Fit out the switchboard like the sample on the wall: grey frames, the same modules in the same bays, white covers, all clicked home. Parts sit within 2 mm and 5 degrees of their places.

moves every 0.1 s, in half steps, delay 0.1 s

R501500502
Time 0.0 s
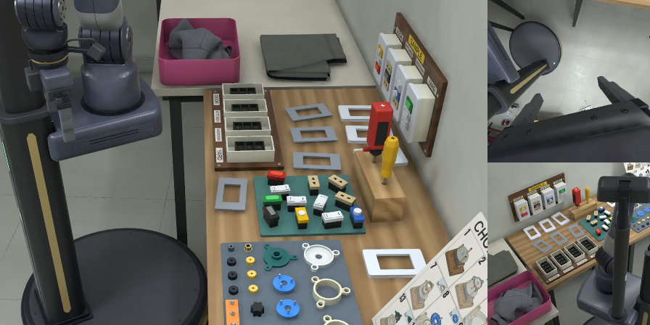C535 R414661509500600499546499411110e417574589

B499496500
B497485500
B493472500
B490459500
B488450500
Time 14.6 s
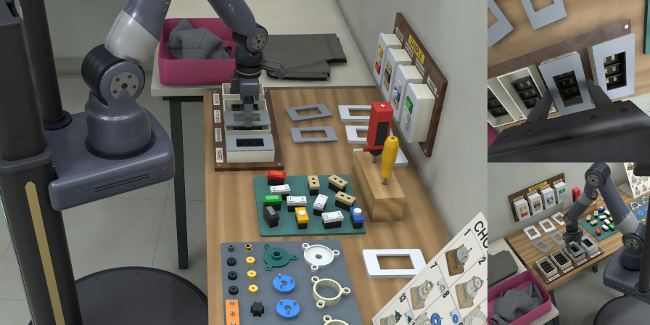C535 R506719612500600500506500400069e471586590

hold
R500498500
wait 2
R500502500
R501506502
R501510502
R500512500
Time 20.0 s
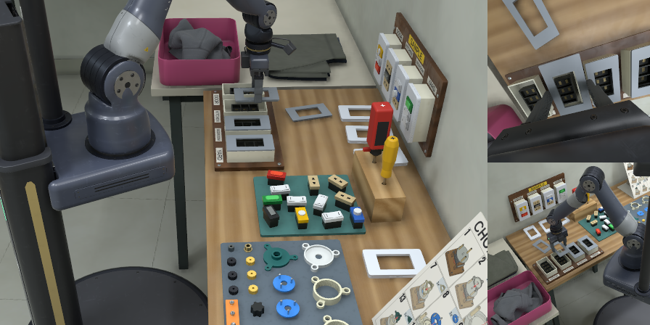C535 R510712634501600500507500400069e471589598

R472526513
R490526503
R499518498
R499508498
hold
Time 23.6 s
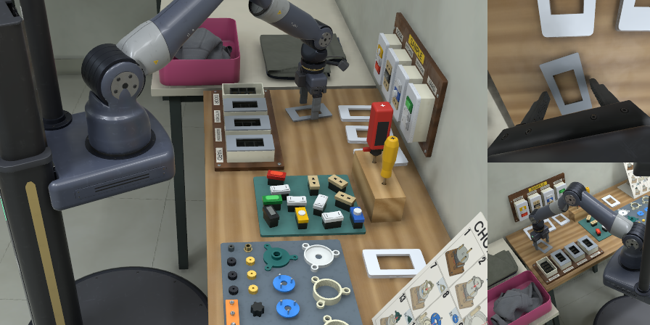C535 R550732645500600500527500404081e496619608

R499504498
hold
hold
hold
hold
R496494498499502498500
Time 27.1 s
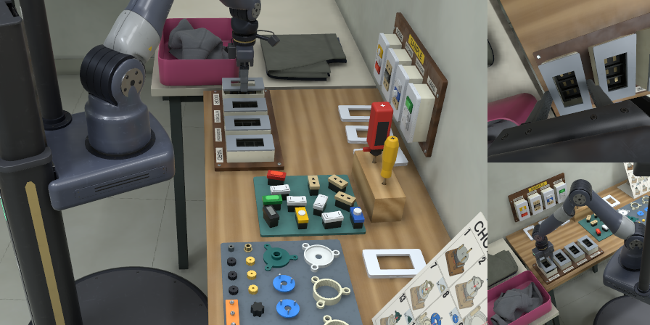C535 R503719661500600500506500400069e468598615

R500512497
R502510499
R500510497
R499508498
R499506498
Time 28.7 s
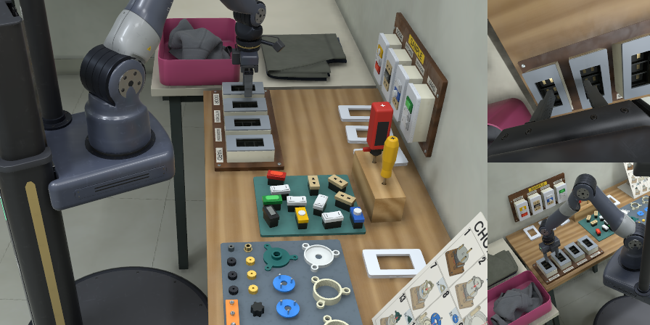C535 R506718649500600501507500400059e470594608

R531498370
R530498371
R528498369
R528498372
R530500371500498500500
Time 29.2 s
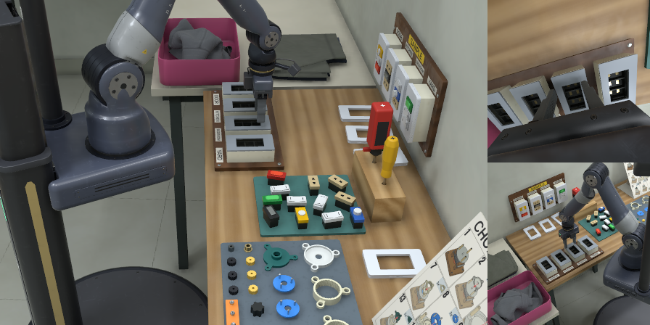C535 R515717611500600501508501400051e475588590

R531500370
R531500372497498500500
R531498372497498500500
R531500375
R532500371
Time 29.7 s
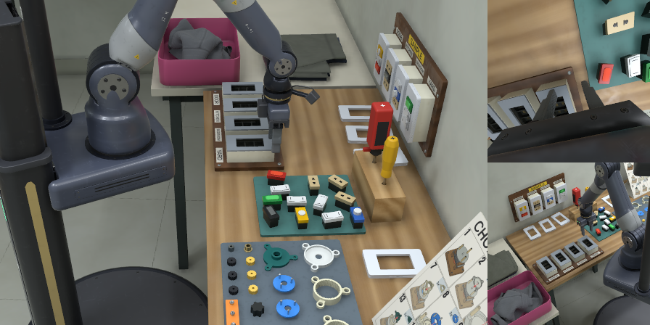C535 R522717579500600501509501400051e479586572

R533500368499498498500
R531500372
R531500375
R532500371500498500500
R531500375
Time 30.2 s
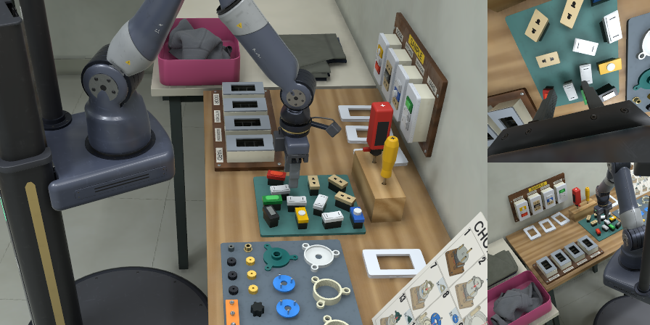C535 R531718540500600501510501401051e483589553

R523502404
R517506432
R510514464
R504520489
R502514499
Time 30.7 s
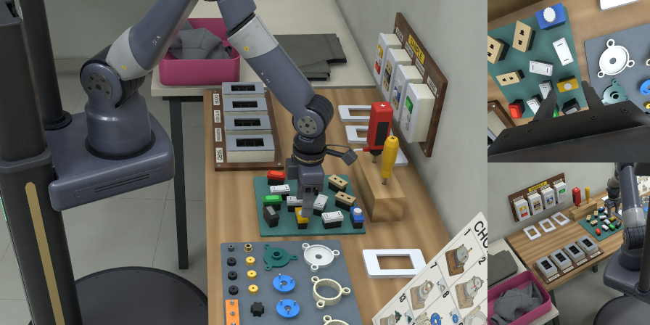C535 R536720520500600501511501401051e487595540

R500506500
R498502501
hold
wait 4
R500498503
hold
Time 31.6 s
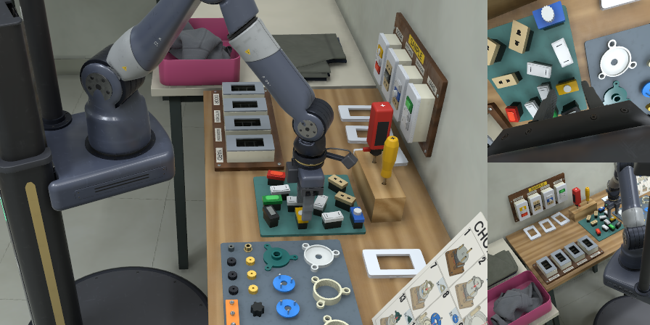C535 R536722520500600500511500401051e488596540

R498500501
hold
hold
R496512501
R494524502
R496522501
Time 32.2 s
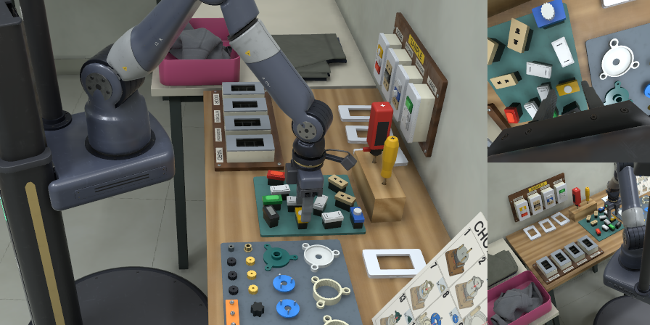C535 R536724521500600501511501401051e489597540

R500512500499500498482
R500504500
hold
hold
R498496501
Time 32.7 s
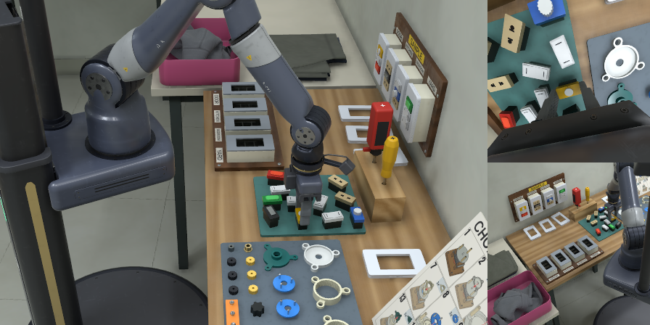C535 R536726521501600500511500401043e490599539

R498474501
R498450504
R494434518
R490432539
R485454577
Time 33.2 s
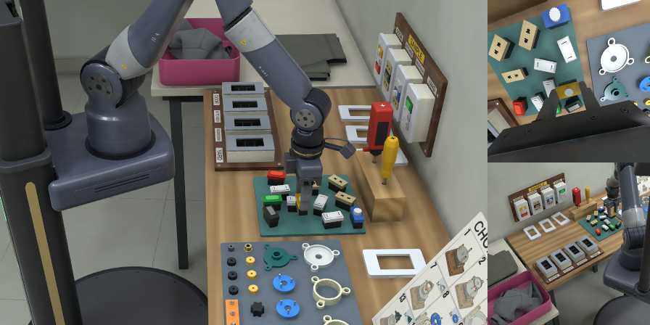C535 R535715524501600500511500401043e485593542

R478486607
R475498625500502503500
R473500629
R473500629
R474500627502502499500
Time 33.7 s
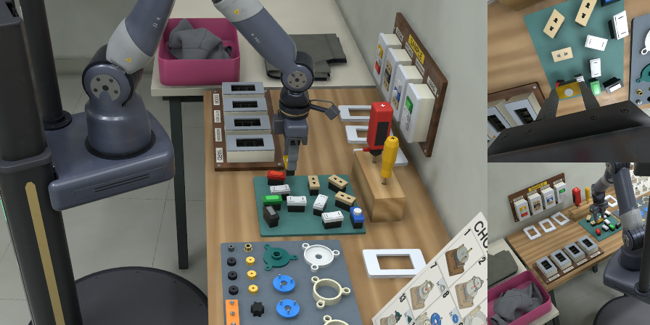C535 R529711555500600499510499401043e479586558

R473500629
R475498628
R474498631
R474500631500502500500
R475500628
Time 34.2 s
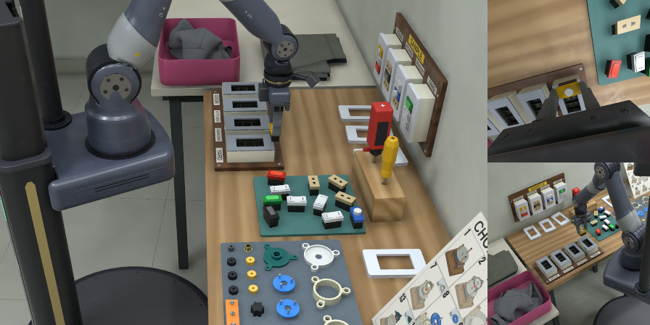C535 R522711590500600499509499400043e475584575

R474500631
R476500630503502500500
R476500630
R476500630
R476500633500502500500
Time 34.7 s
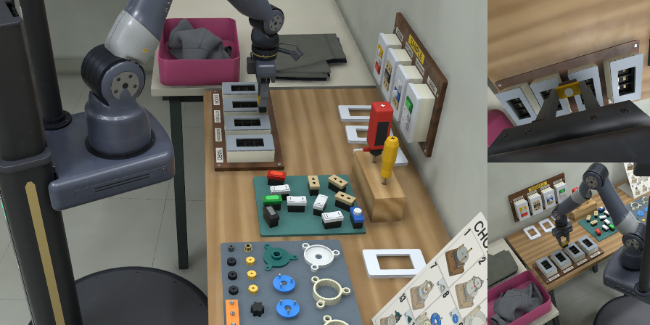C535 R515711626500600499507499400043e472587593

R475500628
R477500621
R482500599
R487500570503502500500
R493504536
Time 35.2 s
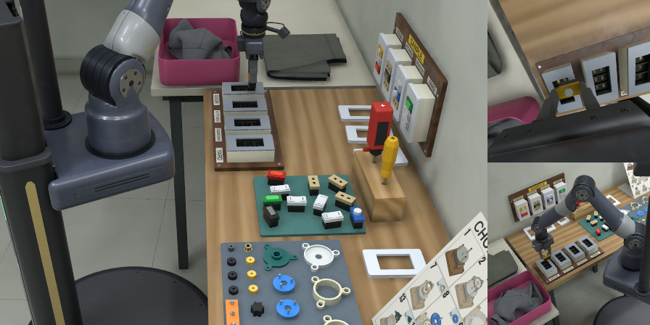C535 R509712658500600499506499400043e469595610

R498510510
R502508499
R500504497
R500500497
hold
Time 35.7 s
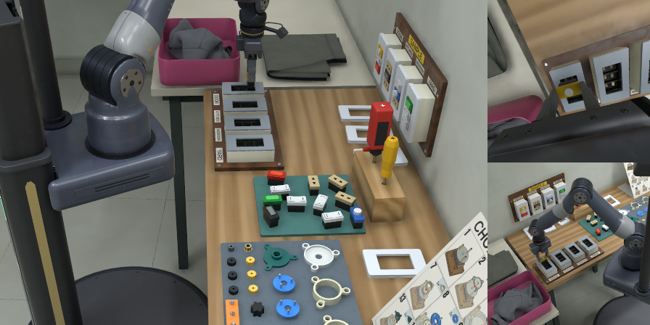C535 R509714661500600500506500400043e470597613

hold
hold
hold
R501498494
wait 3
R500506497
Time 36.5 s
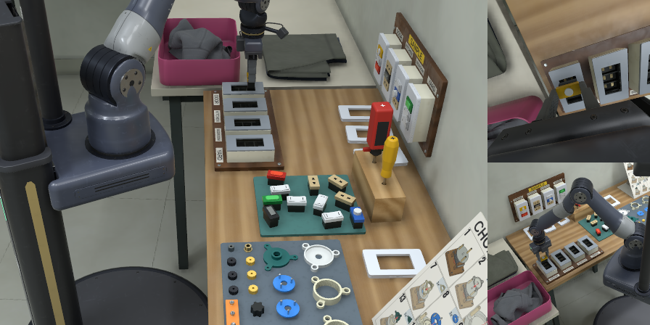C535 R509713661500600500506500400043e470597613

R500512497
R500516497
R500516497
R500518497
R497518497
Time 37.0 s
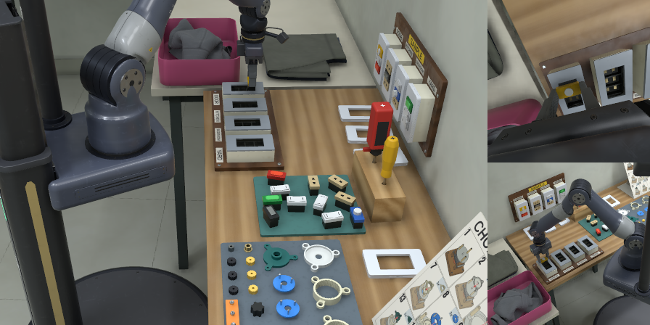C535 R509717661500600500506500400043e471599614

R497524497
R497528497
R499528496
R499534496
R499534496
